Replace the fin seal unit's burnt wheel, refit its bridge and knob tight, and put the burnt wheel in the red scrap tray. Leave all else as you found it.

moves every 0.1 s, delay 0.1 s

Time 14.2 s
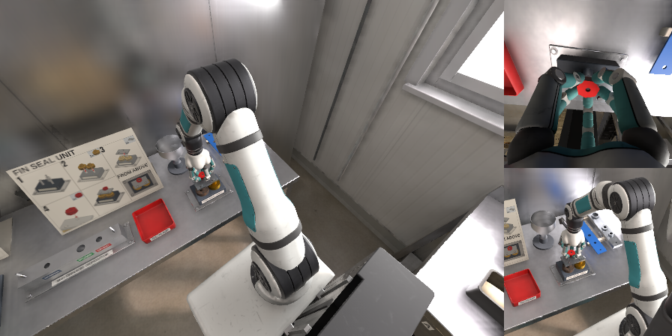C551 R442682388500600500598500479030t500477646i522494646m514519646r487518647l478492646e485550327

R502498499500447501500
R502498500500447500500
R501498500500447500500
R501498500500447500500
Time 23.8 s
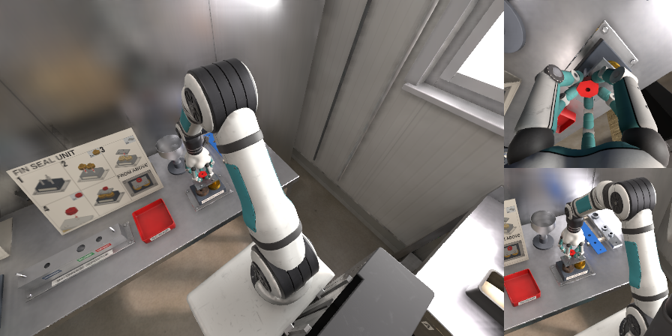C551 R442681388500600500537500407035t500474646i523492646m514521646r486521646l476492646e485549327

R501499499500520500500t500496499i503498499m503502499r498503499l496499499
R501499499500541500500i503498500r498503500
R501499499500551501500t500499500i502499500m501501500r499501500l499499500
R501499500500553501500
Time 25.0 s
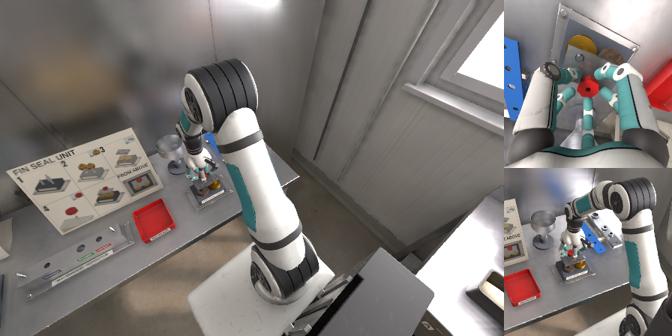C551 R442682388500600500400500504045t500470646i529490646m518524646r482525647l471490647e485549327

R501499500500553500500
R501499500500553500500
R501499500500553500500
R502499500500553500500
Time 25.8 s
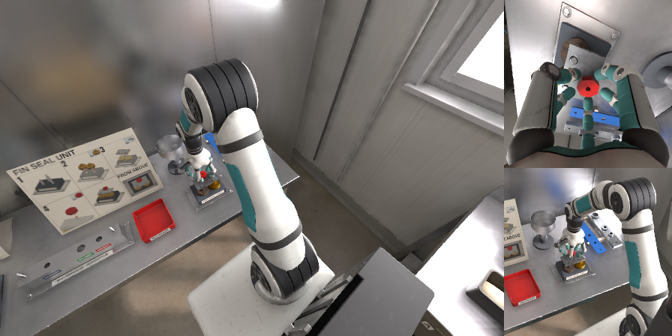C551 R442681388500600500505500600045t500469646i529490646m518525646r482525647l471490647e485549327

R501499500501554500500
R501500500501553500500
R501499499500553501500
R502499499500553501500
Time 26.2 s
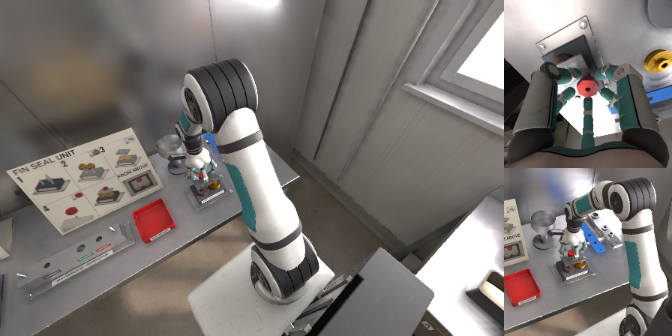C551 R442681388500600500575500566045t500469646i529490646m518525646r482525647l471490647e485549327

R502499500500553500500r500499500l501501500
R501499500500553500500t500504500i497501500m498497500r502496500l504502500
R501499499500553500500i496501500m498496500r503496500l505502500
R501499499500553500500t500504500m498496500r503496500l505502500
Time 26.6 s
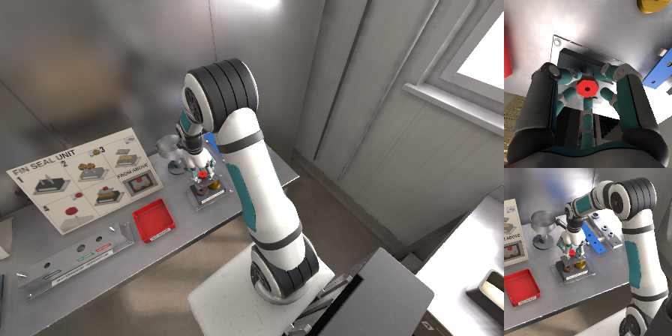C551 R442681388500600500600500493042t500471646i528491646m517524646r483523647l473491647e485549327

R501499500500553500500t500504500i496501500m497496500r503496500l506502500
R501499500500541500500t500504500i496502500m497496500r503496500l506502500
R501499500500520500500t500505500r500499499l501500499
Rt500499500i501500500m497496500r500500499l501499499
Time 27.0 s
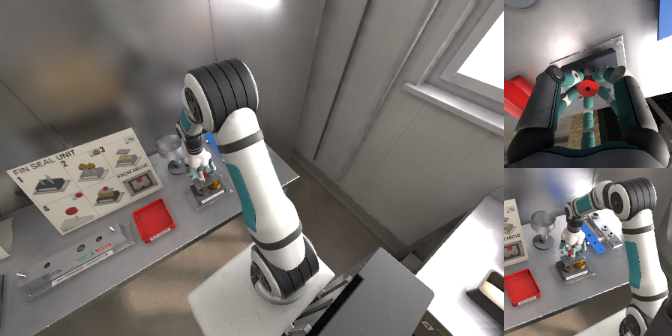C551 R442681388500600500574500433034t500475647i524491647m514520647r486521648l477494648e485549327

Rt500508496i489504494m493490494r508488493l515503493
R501500499500500500500t500515492i479507488m487483488r514480487l524506487
Rt500517491i477508487m487482486r515479486l526507485
R501499500r514481488l525507486
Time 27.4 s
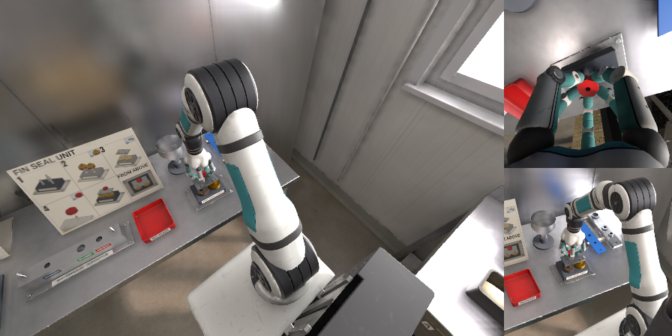C551 R442681388500600500573500432031t500476646i523492646m514518646r486519646l478494647e485549327

Rl524507486
R501499500500496500500t500515492i479508488
R501499500500478500500
R501498500500458500500
R501498500500449500500t500516491i477509487m486481486r515480486l526507485
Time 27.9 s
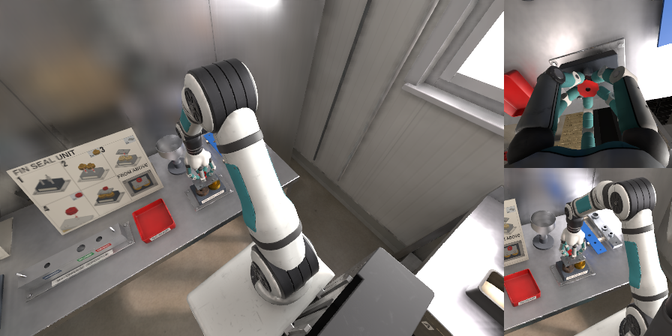C551 R442681388500600500586500450030t500477646i523492646m514518646r486519646l478494647e485549327

R501499500500447501500t500519489i473510483m483478482r518477482l530508481
R501498500500447501500t500522488i471511481m481475480r520474480l532509479
R501498500501447500500t500521488
R501498500501446500500
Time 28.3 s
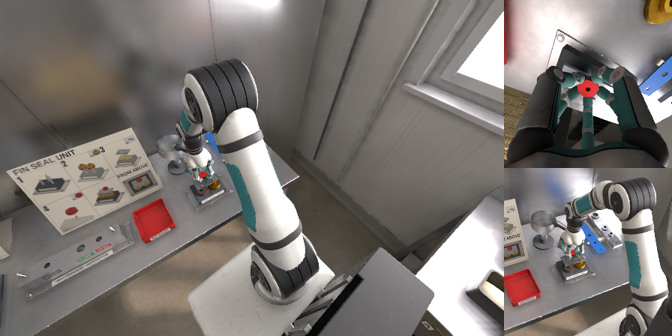C551 R442681388500600499599500516030t500477646i522492646m513518646r486518646l478494646e485549327

R501498500500446501500l532508479
R501498500500447500500
R501498500500447500500
R501498500500447500500
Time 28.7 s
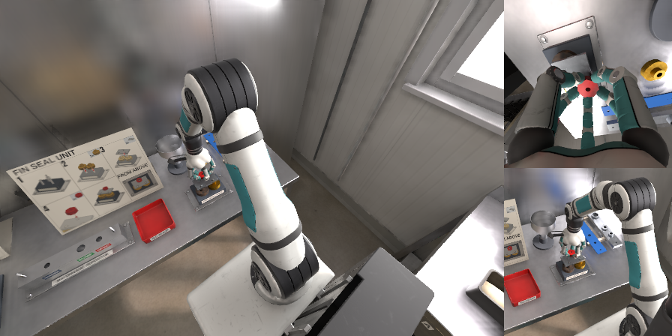C551 R442681388500600500549500587029t500477646i522492646m513518646r486518646l478494646e485549327

R501498500500447501500
R501498499500447501500
R501498499500447500500
R501498499500446500500
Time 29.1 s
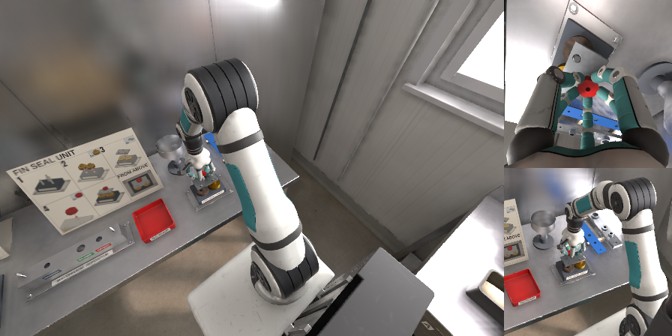C551 R442681388500600500472500596029t500477646i522491646m513518646r486518646l478494646e485549327

R501498499500446500500
R501498499500447500500
R501498499500447500500
R501498500499447500500r521476480
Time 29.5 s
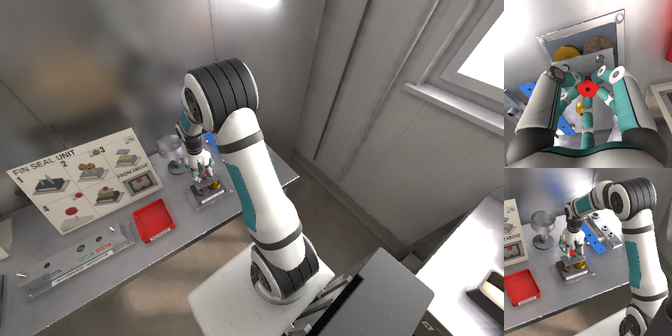C551 R442681388500600501412500547029t500477646i522491646m513518646r486518646l478494646e485549326

R502498500499447500500
R501498499500447500500
R501498499500447500500
R501498499500446500500
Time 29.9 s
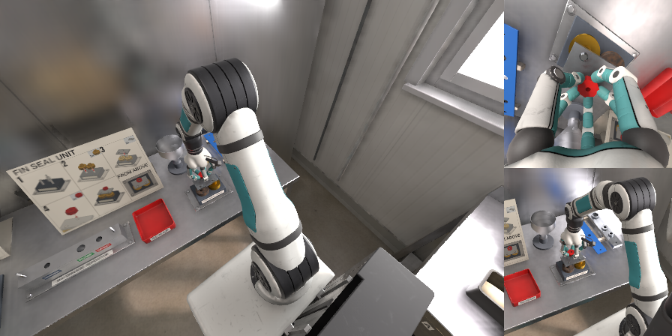C551 R442681388500600500404500471029t500477646i522491646m513518646r487519646l478494646e485549326

R502498499500446500500
R502498499500447500500
R502498499500447500500
R502498500500447500500t500519489i474512483m482477482r519477482l529506482
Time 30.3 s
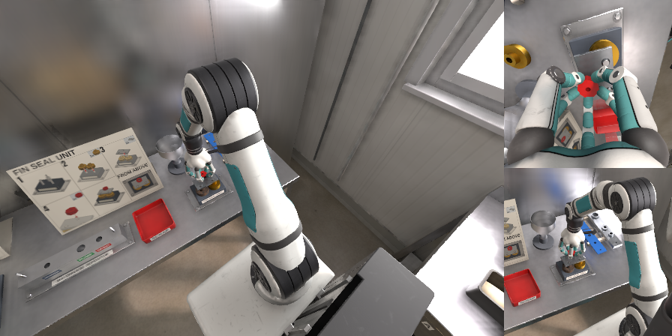C551 R442681388500600500454500411029t500477646i522491646m513518646r487519646l478494646e485549326

R502498500500447500500t500509496i487506494m491489494r509489494l514503494
R502498500500447500500t500499500i499500500m500499500r501500500l501500500
R501498500500460500500i500499500m501500500r500501500l499500500
R501499500500481500500i500499499m501500499
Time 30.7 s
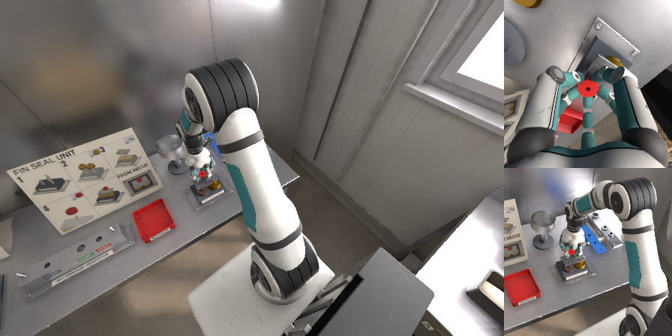C551 R443681388500600500529500404032t500476646i523491646m514519647r485520647l477494647e485549327

Rt500500499i500500499m500500499r500500499l500500499
Rt500499499i501499499m501501499r500501499l499500499
R501499499501514500500t500495500i505499500m503504500r497505499l495498499
R502499499501536500500t500493500i506499500m504505500r497506499l493497499
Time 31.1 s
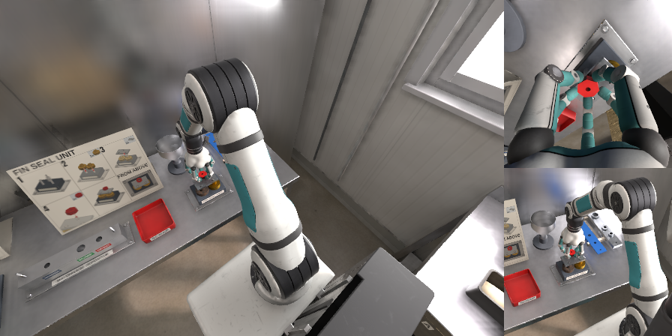C551 R442681388500600500535500406036t500475645i525490646m515521646r484521647l475494647e485549327

R502499499500549500500t500496501i505500501r497504500l495497500
R501499500499553500500t500498501i502500501
R501499500500553500500r500500501l500499501
R501499500500553500500
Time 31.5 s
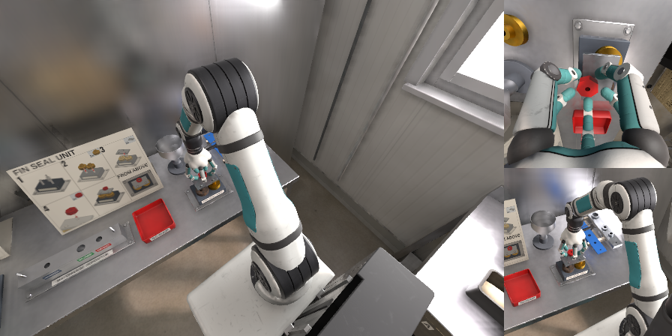C551 R442681388500600500465500406047t500469647i530490647m519525646r482525646l470491646e485549327

R501499499500553500500
R501500500500553500500
R501500500500553500500
R501499500500553500500
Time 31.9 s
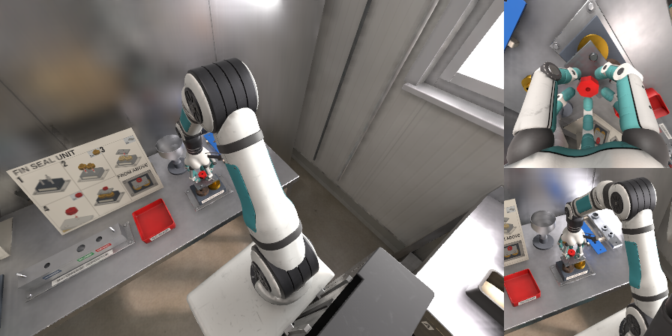C551 R442681388500600500409500459047t500469647i530490647m519525646r482525647l470490647e485549327

R501499499500553500500
R501499499500553500500
R501499500500554500500
R501499500500554500500
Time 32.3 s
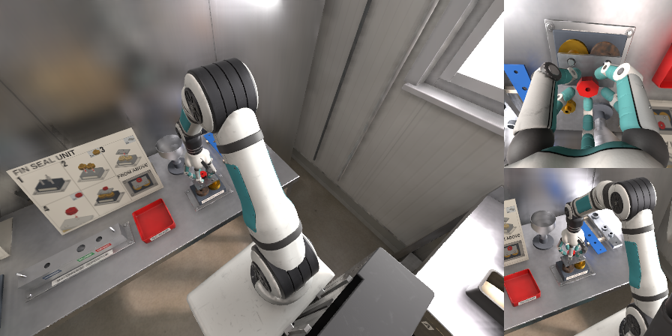C551 R442681388500600500407500536047t500469647i530490647m519525646r482525647l470490647e485549327

R501499500500553500500
R502499499500553501500
R502499499500553501500
R501499500500553500500
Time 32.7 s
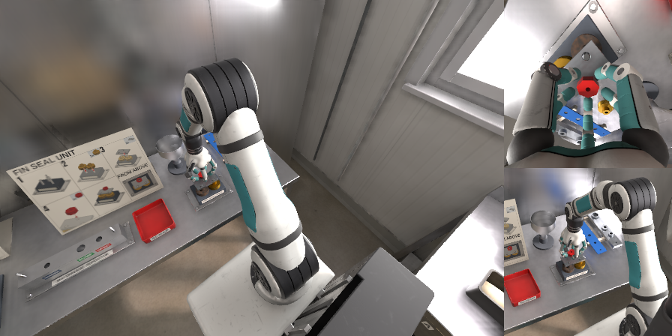C551 R443681388500600500461500592047t500469647i530490647m519525646r482525647l470490647e485549327

R501499500500553500500
R501499500500553500500
R501499499500553500500
R501499499500553500500
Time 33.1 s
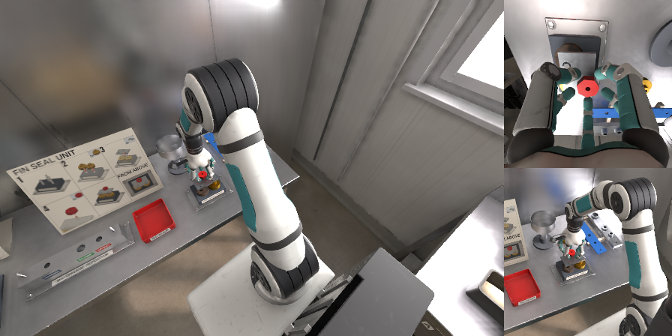C551 R442681388500600500538500592047t500469647i530490647m519525646r482525647l470490647e485549327

R501499500500553500500
R501499500500553500500
R502499500500553500500
R502499499500553500500t500503500i497501500m498498501r502497500l504501500
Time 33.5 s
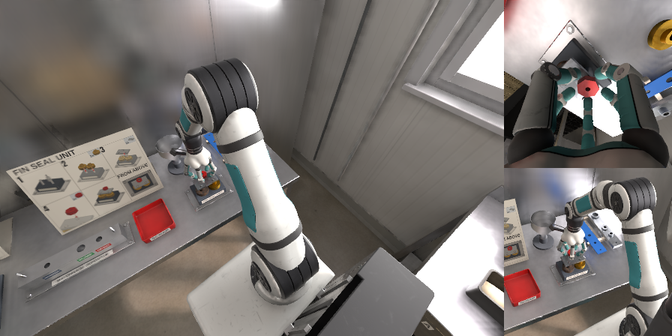C551 R442681388500600500593500538047t500469647i530490647m519525646r482525647l470490647e485549327

R501499499500553500500t500505500i495502500m497497501r503495500l506502500
R501499500500553500500t500505500i495502500m497496500
R501499500501553500500t500505500i495502500m496495500r503495500l506502500
R501499500501547500500t500505500i495502500m496495500r503495500l506502500
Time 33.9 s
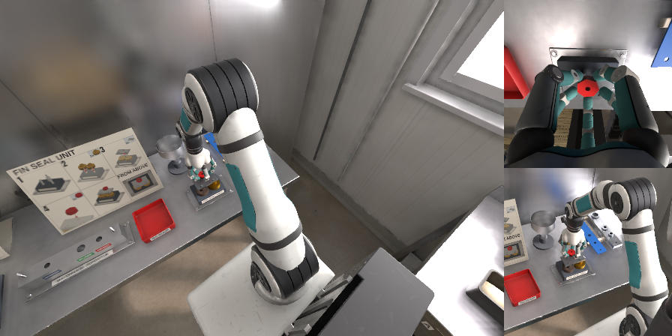C551 R443681388500600500592500460038t500474647i525492647m516522647r484521647l475492647e485549327

R501499499500527500500t500505500i495502500m497495500r504495500l502500499
Rt500502499i497501499m498497499r502497499l505501498
R501500500500501500500t500511494i484505491m490487491r509487491l518504490
Rt500517490i476508485m485480485r514480485l527507485
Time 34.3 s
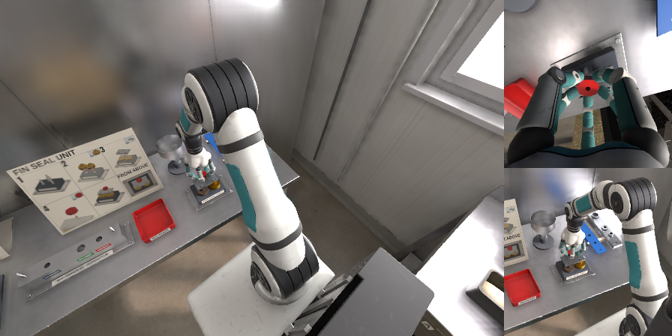C551 R442681388500600500573500432032t500476647i523492648m515520648r486519648l476493648e485549326

hold
Rm486482487l525506486
Ri478506487r514482487
R501498500500484500500
R501498500500462500500
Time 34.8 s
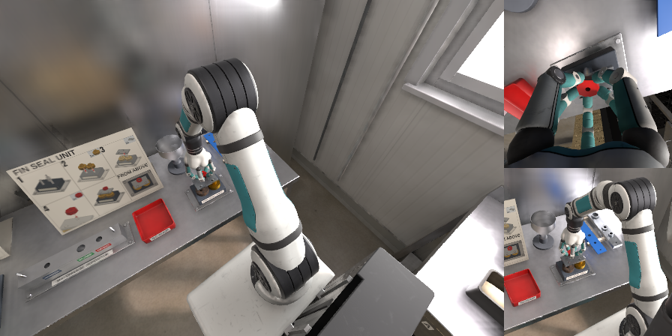C551 R442681388500600500573500432030t500477646i522493646m514518646r487518646l477494647e485549327

R501498500500450500500
R501498500500447501500t500518490i475506485m485480485r516480485l527506484
R501498500500446501500t500520488i472507482m483477482r518478482l530507481
R501498500500446500500t500522487i470508480m482475480r520476480l533508479
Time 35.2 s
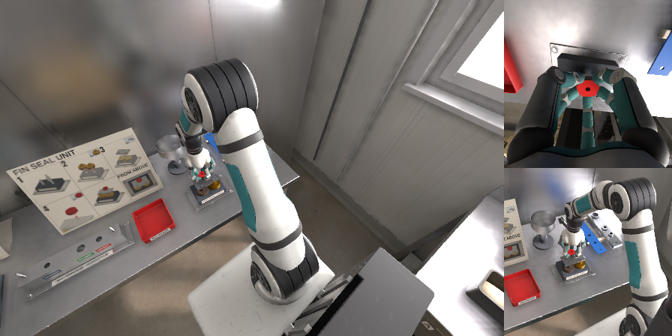C551 R442681388500600500600500491030t500477646i522494646m513519646r486518646l477494647e485549327

R501498500500446500500i469508479r520476479l533508478
R501498499500446500500i469507480
R501498499500446500500m481475480
R501498499500446500500
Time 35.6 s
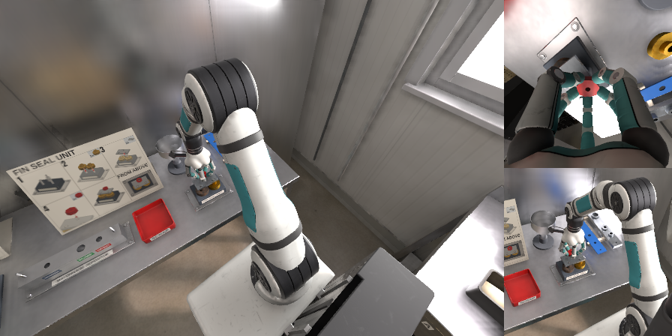C551 R442681388500600500575500566029t500477646i522494646m513518646r487517646l478494647e485549326

R501498499500447501500
R501498499500447501500
R501498499500446500500
R501498499500446500500
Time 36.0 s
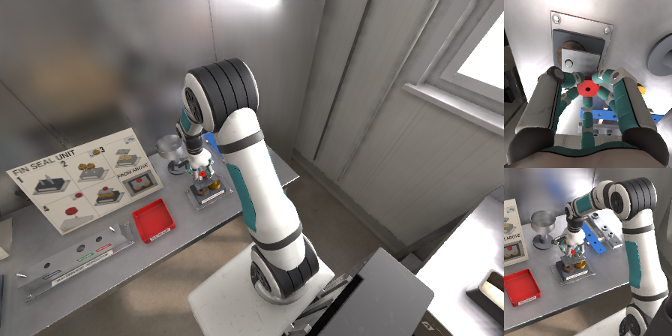C551 R442681388499600500506500600029t500477646i522494646m513518646r487517646l478494647e485549326

R501498499500446500500
R501498499500446500500
R501498499500446500500
R502498499500446500500i469506480l533507479
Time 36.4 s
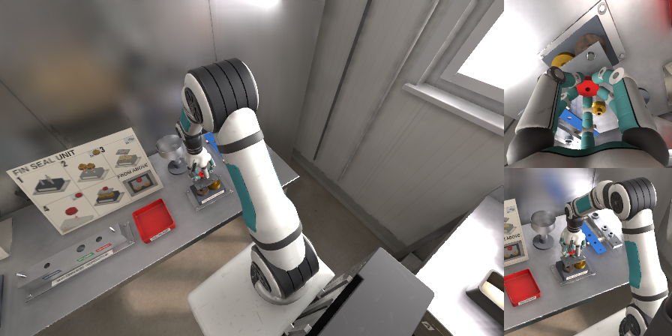C551 R442681388500600500432500573029t500477646i522494646m513518646r486517646l477494647e485549326

R502498499500446500500
R502498499500447500500
R502498499500447500500
R502498499500447500500
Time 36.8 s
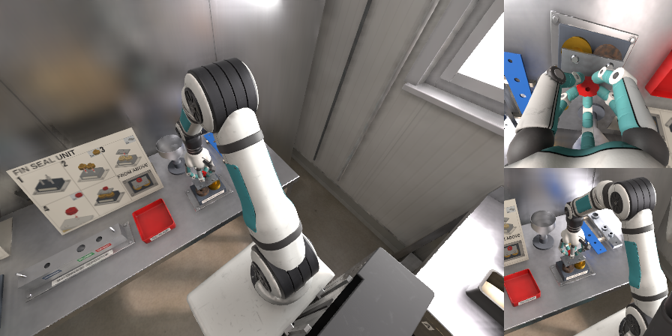C551 R443681388500600500400500502029t500477646i522493646m513518646r486517646l477494647e485549326

R502497500500456500500
R501497500500470500500
R501496500500481500500
R501495500500487500500
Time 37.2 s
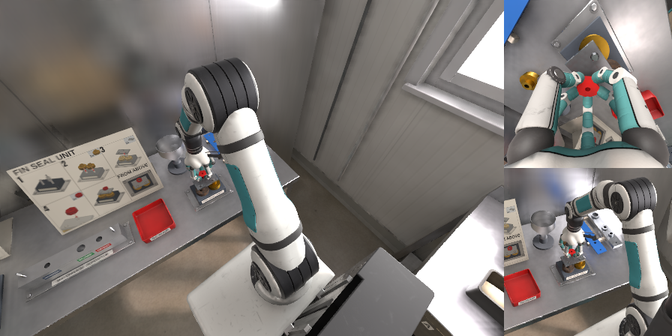C551 R442680388500600500416500446029t500477646i522493646m514518646r487517646l477494647e485549326

R502496500500493500500t500519489i473504483m483480484r518481484l528505483
Rt500516492i476502487m485483488r515484488l524503487
Rt500517491i476503486m485482487r516483487l525504486
Rt500518490i474503485m484481486r516482486l527504485
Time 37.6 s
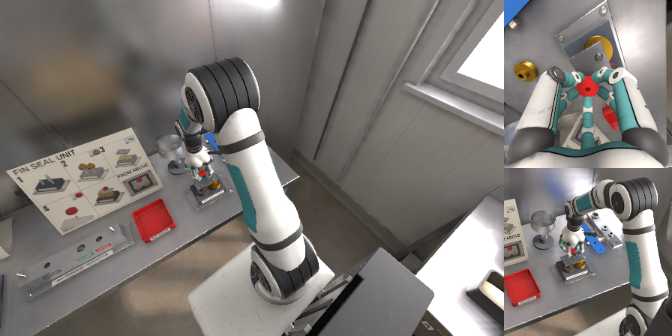C551 R442679388500600500426500432029t500477646i522493646m514518646r487518646l477494647e486548326

Rt500516492i476503487m485483488r515484488l525503487
R501494499t500518490i474504485m484481486r516482486l527504485
R502487499t500520488i471505482m482479483r518479483l530505482
R510482500500504500500t500522488i470505481m481478482r519479482l531505481
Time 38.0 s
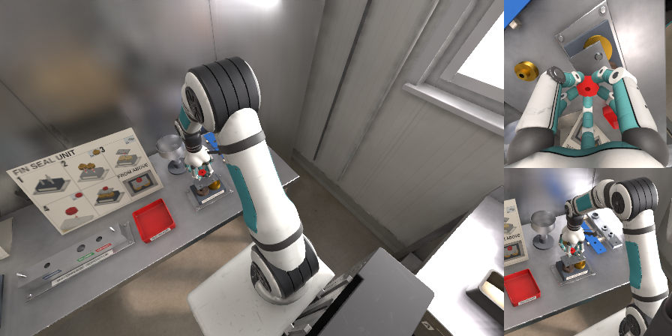C551 R442678388500600500426500433029t500477646i522492646m514518646r487517646l477494647e486548325

R521481502500509501500t500517492i476503487m485484488r515484488l525503487
R534487502500513500500t500517491
R545494503500516500500l525503486
R550499504500517500500i475503486m485483487r516484487l526504485
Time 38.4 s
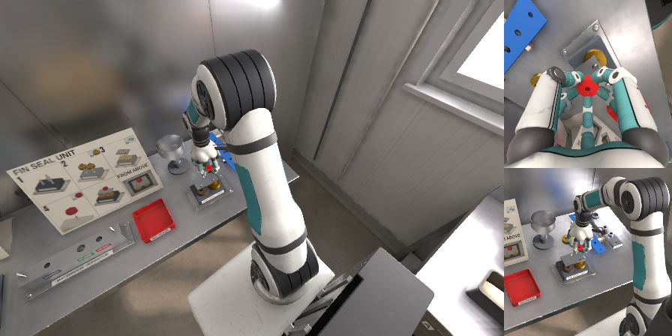C551 R453672389500600500417500444029t500476647i522492646m514518646r487517646l477493647e492544322

R551500504500517500500i476503487m485484488r515484488l525503486
R550500504500516500500i475503486m485483487r515484487
R550501503500516499500l526503485
R547509503500517499500i476503487m485484488r515484488l525503486
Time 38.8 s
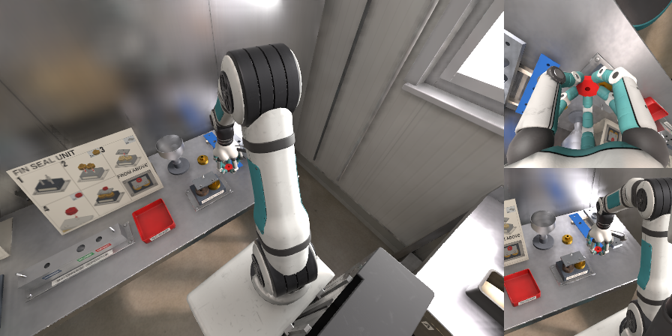C551 R474672391499600500406499467029t500476647i522492646m514518646r487517646l477493647e500541320

R543520503500517500500t500519489i474504484m484482486r516483486l527504484
R531533502500516500500t500518490i475503486m485484488r515484488l526504486
R517543501500516499500t500520489i472504483m483481485r517481485l529504483
R507545500500515499500t500522487i470505480m482479482r519479482l532505480
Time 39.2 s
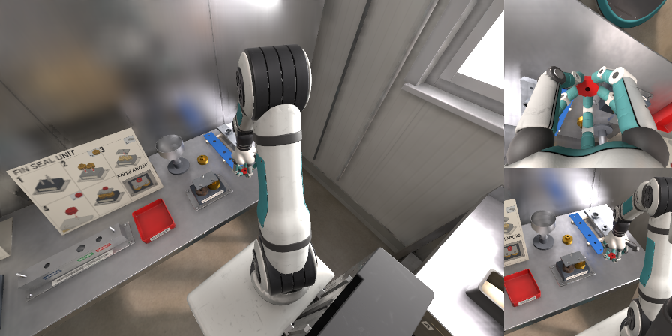C551 R490683393499600500400499491029t500476646i522492646m513518646r487517646l477493647e505543325

R502541499500514499500t500524486i468506479m481477481r520477481l533506479
R500532499500511500500l533506478
R500523499501506500500t500521488i471507482m482480484r518480483l530506481
R501516499501503500500t500510495i486502493m491490494r509490494l515503493
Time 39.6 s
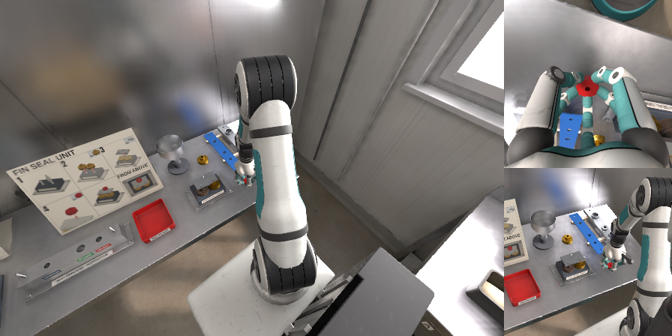C551 R491699393500600499400500510029t500477646i522492646m513518646r487517646l477493647e503551337

R500511498t500499500i499500500m500499500r500500501l500500501
R500506499i500499500m500501500r500501500l499500500
Ri501500500
Rt500500499m500500499r500500499l500500499
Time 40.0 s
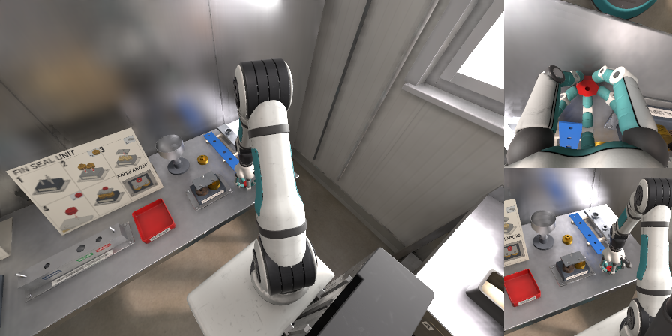C551 R491704393500600500401500511033t500474647i524492647m515519647r485518647l475493648e502554341

Rt500499499i501499499m501501499r499501499l499499499
Rt500495499i505498499m503504499r497505499l495497499
Rt500490500i509497500m506509500r494510500l490496499
Rm505508501l492497500
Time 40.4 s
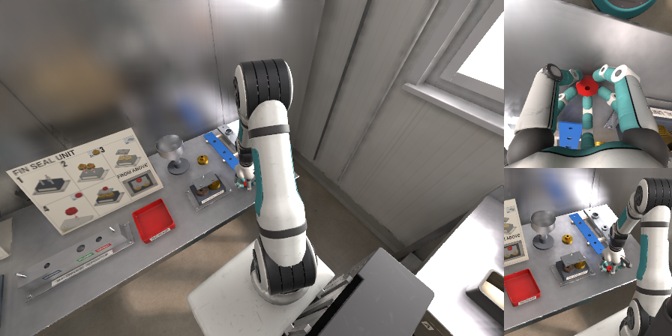C551 R491704393500600500401500511039t500471646i527491646m516521645r484521646l473492647e502554341

R500500500t500496501l495498500
Rr499502500
hold
hold
R501490499
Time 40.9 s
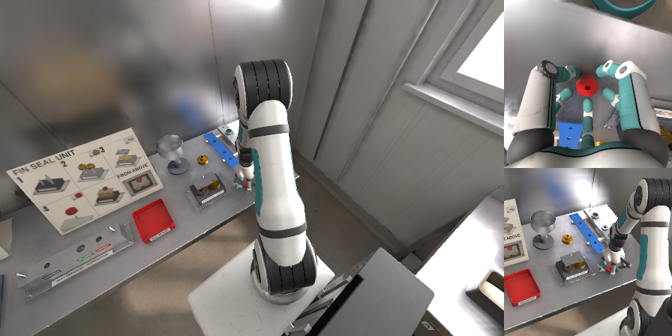C551 R490704393500600500401500511054t500465647i533489647m520528646r479528646l466489647e502554341

R501480499500501500500t500498500i501500500m501501500r499501500l499500500
R501468499500506500500t500495500i504499500m503504500r497504500l496499500
R500459499500512500500t500492500i508498500m505507500r495507500l493498500
R499454498500515500500t500490500i510497500m506509500r494509500l490497500
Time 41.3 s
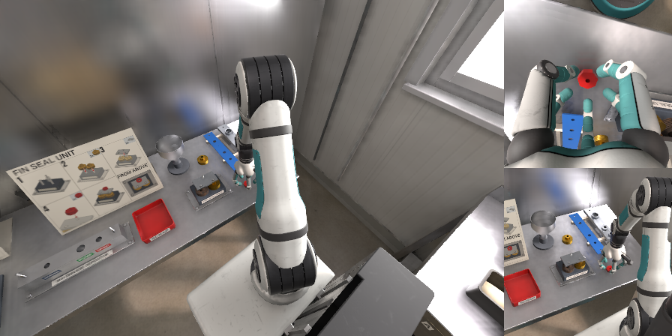C551 R491696393500600500401500515057t500463647i534489647m521529647r479529646l465489647e503550336

R495454498500516500500t500489500i511496500m507510500r493509500l489496500
R484460497500516500500t500489500i511496500m507510500r493510500l489496500
R472469496499516500500t500489500i511496500m507510500r493510500l489496500
R462482494499516500500t500489500i512496500m507510500r493510500l488496500
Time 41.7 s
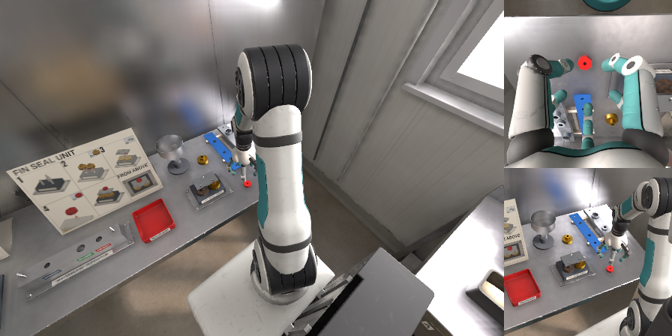C551 R487677392500600501407500538082t500451647i546485647m529540647r471539646l454485647e505542323

R456492493500516500500t500488500i512496500m507510500r493510500l488496500
R454498492500516500500l491497500
R454499492500516501500
R455500492500516501500
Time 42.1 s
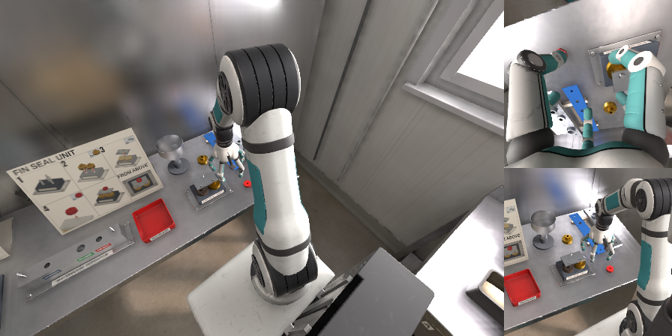C551 R469673389501600500419500559110t500437647i559480647m537551647r463551647l441481647e499541320

R456500493500516501500r499501500
R459509493500516501500
R466518494500515501500i501500500
R480525497500510501500
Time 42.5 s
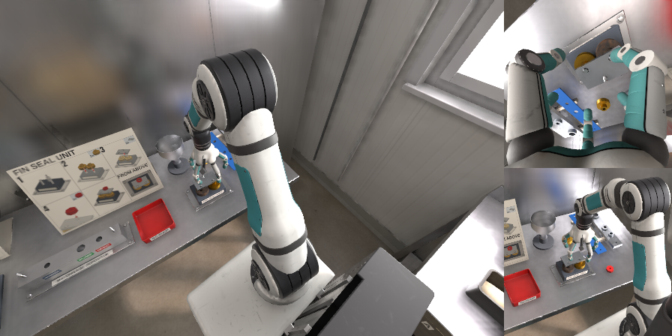C551 R452673387501600500433500575113t500436647i561480647m538552647r462552646l439480647e491544322

R494526499500504501500t500502500i499501500m499499500r501498500l501500500
R501521499t500505500i495502500m497496500r503495500l505502500
R502513499t500509500i492503500m495493500r505493500l508503500
R502506500t500510500i490503500m494491500r507491500l510503500
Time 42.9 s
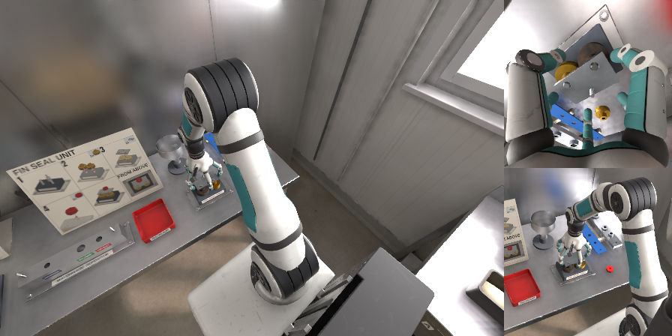C551 R444684385500600500443500582112t500436647i561480647m537552647r462552646l439480647e485549326

Rt500508500i489503500m493490500r507491500l501500500
R501500500500501500500t500508500i501499500m493490500r507490500l498499500
Rm497496500r503496500
Rt500506500m497496500r503496500
